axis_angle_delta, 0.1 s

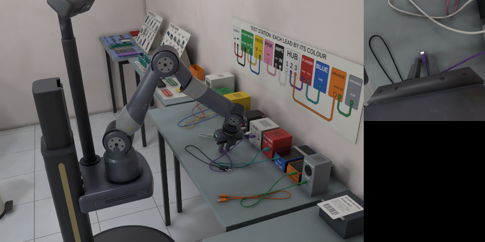R 490 -53 815, -1 42 -91, 100 1 -1, 23. Base. Camera -89 -1303 1638, 27 85 -45, 95 -32 -4

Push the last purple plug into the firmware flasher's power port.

position: 0.0 -0.1 -0.1; gripper: 0.0
base: 0.0 0.0 0.0
